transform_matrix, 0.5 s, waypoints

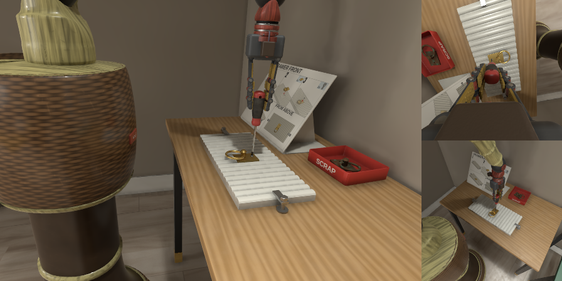R 547 64 180, 0 0 -100, -100 -8 0, 31. Base. Camera 430 -694 358, -2 93 -37, 100 3 4
matrix: 0.077 -0.997 -0.004 0.547 -0.997 -0.077 0.001 0.064 -0.001 0.004 -1.000 0.180; gripper: 0.031
base: 0.000 0.000 0.000

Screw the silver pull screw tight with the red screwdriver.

matrix: -0.860 -0.510 -0.003 0.542 -0.510 0.860 -0.002 0.067 0.003 0.000 -1.000 0.178; gripper: 0.000
